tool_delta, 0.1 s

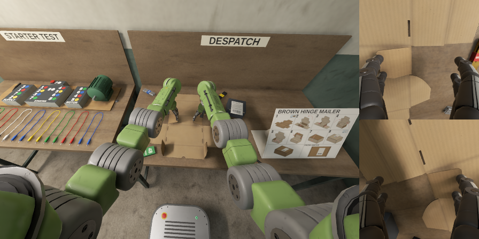R 171 708 532, 13 99 -5, -91 14 39, 126, tips 18 -74 147, 18 76 146, -18 75 146, -18 -74 147. L -87 704 571, -20 98 1, -98 -20 6, 126, tips 18 74 147, 18 -74 146, -18 -74 147, -18 74 147. Base. Camera 1560, 0 80 60, 100 0 0

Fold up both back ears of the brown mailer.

R496482484501500500493t500500500i500487505m500499500r500500500 L502520485499500499500t500500500i500504501m500511504r500500500 B500500500
